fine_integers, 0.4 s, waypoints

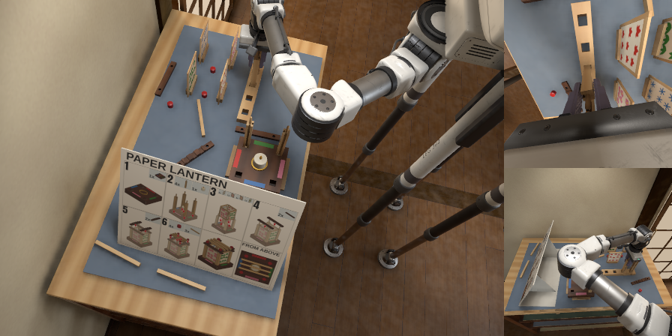R 644 -46 935, 0 0 -100, 99 12 0, 22. Base. Camera 575 753 1852, 1 -44 -90, -97 -21 10
64446,-4577,93489,-20846,-23476,-73,2174,0,0,0

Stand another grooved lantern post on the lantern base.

64446,-4577,94289,-20892,-23518,100,4,-68,9,-2
